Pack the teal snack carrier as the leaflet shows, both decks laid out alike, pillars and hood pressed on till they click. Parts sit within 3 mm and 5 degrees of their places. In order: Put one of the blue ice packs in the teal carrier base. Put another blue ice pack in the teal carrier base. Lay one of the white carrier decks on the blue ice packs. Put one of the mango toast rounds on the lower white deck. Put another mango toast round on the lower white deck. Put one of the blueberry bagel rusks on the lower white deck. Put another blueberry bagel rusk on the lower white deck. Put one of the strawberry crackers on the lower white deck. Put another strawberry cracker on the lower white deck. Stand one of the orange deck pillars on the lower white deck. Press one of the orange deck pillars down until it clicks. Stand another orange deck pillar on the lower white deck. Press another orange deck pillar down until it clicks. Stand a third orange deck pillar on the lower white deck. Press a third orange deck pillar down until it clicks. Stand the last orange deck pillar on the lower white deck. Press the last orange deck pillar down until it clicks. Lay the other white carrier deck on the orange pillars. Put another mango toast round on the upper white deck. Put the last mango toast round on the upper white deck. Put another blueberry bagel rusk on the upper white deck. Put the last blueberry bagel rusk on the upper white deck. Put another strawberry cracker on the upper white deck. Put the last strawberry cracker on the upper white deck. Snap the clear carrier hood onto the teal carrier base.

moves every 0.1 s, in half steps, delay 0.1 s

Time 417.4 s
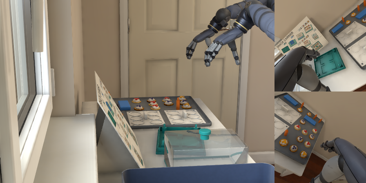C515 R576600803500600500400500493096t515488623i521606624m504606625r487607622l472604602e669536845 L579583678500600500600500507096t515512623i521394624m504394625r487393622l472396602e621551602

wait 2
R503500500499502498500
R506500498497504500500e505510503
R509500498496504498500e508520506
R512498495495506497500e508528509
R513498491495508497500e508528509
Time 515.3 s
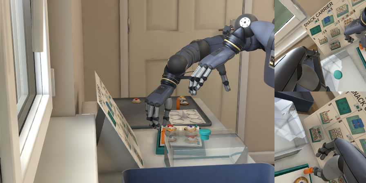C515 R519628632500600501430500429025t515526625i524567625m507567625r490540566l478539560e562580725 L555588598500600500597500523096t515512623i521394624m504394625r487393622l472396602e646565567

R500520503
R500528503t499499500
R497530503
R497528503t500496501
hold
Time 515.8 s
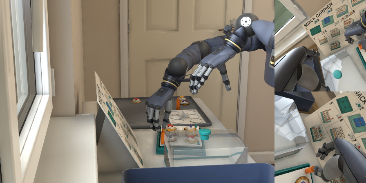C515 R519630632499600500430500429022t515529623i524567625m507567625r490540566l479539559e563581725 L556587599500600500597500523096t515512623i521394624m504394625r487393622l472396602e646565567

Rt500495502
Rt500494502
R497514503t500493502
R497490503e495486507
R500474521t500492502i500501500m500502500
R510468555498502501500t500496501
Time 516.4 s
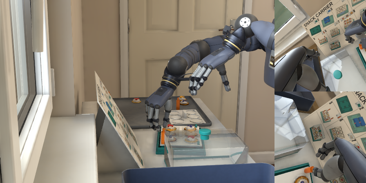C515 R519628634500600501430501429029t515523625i524567625m507567625r490540566l479539559e561579728 L555588598500600500597500523096t515512623i521394624m504394625r487393622l472396602e646565567

R519478586498506501500t500501500i500501500m500501500
R522490602500506500500t500504499
R524500604500506497500e485498611
R524504604500506497500
R524502604502506499500
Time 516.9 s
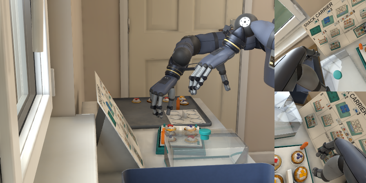C515 R524625657499600500426499432028t515525625i524568625m507569625r490540566l479539559e556578750 L555588599500600500597500523096t515512623i521394624m504394625r487393622l472396602e646565567

R525500605502506499500
R525502605
R522502605502504499500e521496598
R522502605502506499500e528492600
R524502604502506499500e535492599
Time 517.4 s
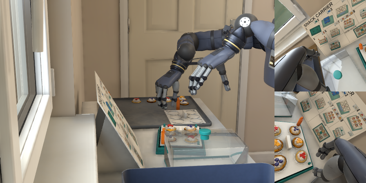C515 R530626689499600500423500437028t515525625i524568625m507569625r490540566l479539559e560579785 L555588599500600500597500523096t515512623i521394624m504394625r487393622l472396602e646565567

R524502604502506499500
R522502605499506498500
R523502607499506498500
R525502605502506499500
R524502604502506499500
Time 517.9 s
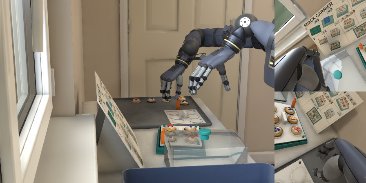C515 R536626715499600500419499441028t515525625i524568625m507569625r490540566l479539559e571578806 L555588599500600500597500523096t515512623i521394624m504394625r487393622l472396602e646565567

R522502602502506499500
R522502602502506499500
R524502604502506499500
R524506604500506500500
R522514602500506500500
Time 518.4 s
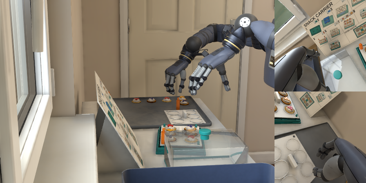C515 R542627743500600500416500446028t515525625i524568625m507569625r490540566l479539559e594575828 L555588599500600500597500523096t515512623i521394624m504394625r487393622l472396602e646565567

R519524586502506499500
R514532559
R506530532500502500500
R500516513
R500504503
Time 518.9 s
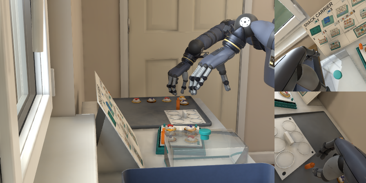C515 R545633760499600500414500449028t515525625i524568625m507569625r490540566l479539559e613571837 L555588599500600500597500523096t515512623i521394624m504394625r487393622l472396602e646565567

hold
hold
R500520497
R500542497499500498500
R502546499
R500536500t500505500i500496500m500496500
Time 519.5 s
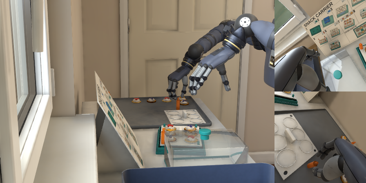C515 R545639760500600500414500449028t515525625i524568625m507569625r490540566l479539559e612571836 L555588599500600500597500523096t515512623i521394624m504394625r487393622l472396602e646565567

R500528500i500495500m500495500
R500520500t500505500i500495500m500495500
Rt500505500i500495500m500495500
R502502499t500505500i500495500m500495500
Rt500505498i500497499m500497499
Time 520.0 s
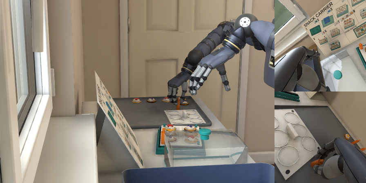C515 R545645760500600500414500449014t515532625i524561626m507562625r490540566l479539559e610573836 L555588599500600500597500523096t515512623i521394624m504394625r487393622l472396602e646565567

Rt501516495i499492498m499492497r500501498l500500498
R500500500t501517494i499492497r500500497
Rt502520493i498490497m499490496l501500497
R500496500t502518493r500500497
R500476500t502516494r500500497l501501498
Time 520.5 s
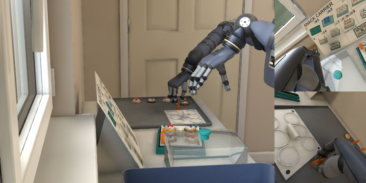C515 R545645760500600500414500449007t515537624i523558625m506559625r490540562l479539556e610573836 L555588599500600500597500523096t515512623i521394624m504394625r487393622l472396602e646565567

R500452497t501514495i499492497m500492496r500500497l500500498
R501432480t501511496i499493497m500493497r500500497l500500498
R502424456t501510497i499494498m500495498l500500498
R502438429t501509497i499496498r500501497l500501498e442504479
R504460407t501509497i499496499l500501498e415508463
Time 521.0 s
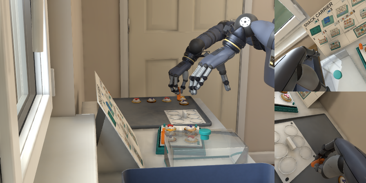C515 R546629753500600500414500449008t515536624i524558625m506559625r491540559l479540553e609572835 L555587599500600500597500523096t515512623i521394624m504394625r487393622l472396602e646565567

R503480397t501508498r499501498
R504496394r499501499l500501499
R505500393500502500500t500509497l500501499
R505502393t500508497m500496498r500502499
R505502393t500507498i499497499m500497499e411514406
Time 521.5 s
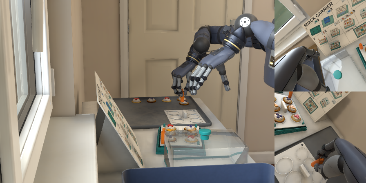C515 R547626722500600500414500450008t515535624i524558625m506559625r490542556l478541551e579577815 L555588599500600500597500523096t515512623i521394624m504394625r487393622l472396602e646565567

R505500393
R506500394t500508498i499496499m500496499
R506502394m500496498
R505502393t500507498e450508393
R505502393t500506498i500497498m500497498e460506389
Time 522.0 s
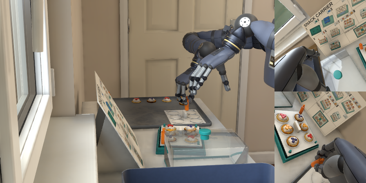C515 R549626692500600500414501450008t515535624i523558625m506559625r490543556l478541551e561581786 L555588599500600500597500523096t515512623i521394624m504394625r487393622l472396602e646565567

R506500394t500505499i500498499m500498499r500500501e470504391
R506500394t500504499l500500501e478502392
R505500395t501507498i499496499m500496499
R505502395t501509497m500495498
R506502394r500500499l500500499
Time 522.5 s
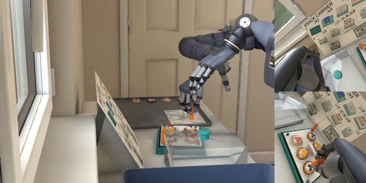C515 R551627663500600501414501450008t515535624i524558625m506559625r490543557l478541552e556582755 L555588599500600500597500523096t515512623i521394624m504394625r487393622l472396602e646565567

R506502394t500507498e510498396
R505506395e517498398
R503512400e524504405
R503522421m500496499e524512429
R501528449e519514455
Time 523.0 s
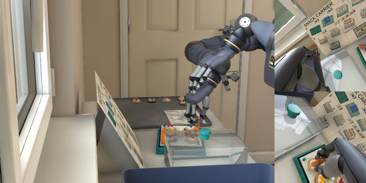C515 R553630636500600501414501450008t515535624i524558625m506559625r490543556l478541551e561583729 L555588598500600500597500523096t515512623i521394624m504394625r487393622l472396602e646565567

R499520477e509506479
R499506496t501506498i499497499e502502496
Rm500497498r500500501l501500501
Rt500505499m500497499
R501500502498500501500
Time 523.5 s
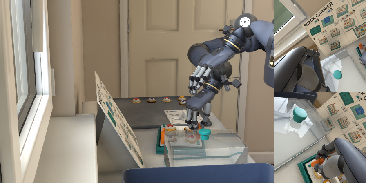C515 R553632633500600500414500450009t515535624i523558625m506559625r490543556l478541551e563584726 L555588599500600500597500523096t515512623i521394624m504394625r487393622l472396602e646565567

R501504502497500505500t500508498i499496499m500496499
R504506502495500510500t501507498
R504506502t501506498i500497499m500497498
R501508502t500504499i500498499m500498499r500500501l500500501
R500510500t500503499i500499499r500499502l500499502
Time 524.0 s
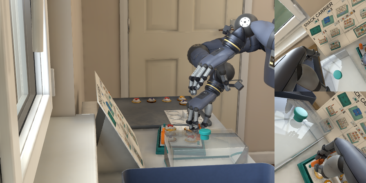C515 R553633633495600498414495450009t515535624i523558625m506559625r490543557l478541552e562585727 L555588599500600500597500523096t515512623i521394624m504394625r487393622l472396602e646565567

R500512500r500499503
R501512502t500504499i499498500l501499502
R501510502t500507498i499497499m500496498r499500500l501500500
R500508500t501509498i499496499r499501498l500501499
R500508500t501508498l500501498
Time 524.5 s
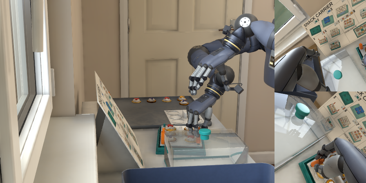C515 R553637633496600498414495450009t515535624i523558625m506559625r490542560l479540554e563586727 L555588599500600500597500523096t515512623i521394624m504394625r487393622l472396602e646565567

Rr500501498
Rt500506498m500497499l500500499
Rt500505498i500497499
Rt500504499m500498499
Rt500503499i500498499r500500501l501500501
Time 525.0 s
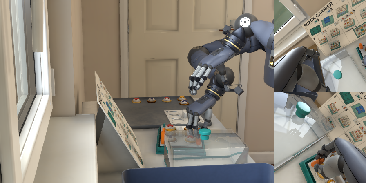C515 R553637633496600498414495450009t515535624i524558625m506559625r490543557l478541552e563587727 L555588599500600500597500523096t515512623i521394624m504394625r487393622l472396602e646565567

Rt500501500i499500500m500499500r500500501l500500501
Rt500499500i499501500m500501500r500500499l500501500
Rt500498500i500503500m500502500r500500499l500500499
Rt500497500i500504500m500504500
Rt500496500i500505500m500505500
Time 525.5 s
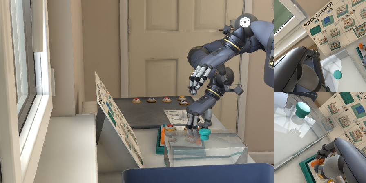C515 R553637633496600498414495450014t515532624i523561625m506561625r490543557l478541552e563587727 L555588599500600500597500523096t515512623i521394624m504394625r487393622l472396602e646565567

Rt500494500i500506500m500506500r500500503l501499503
Rr500500504l500499503
Rr500499503
Rr500500502l501498503
R500496500r500498504l501498503
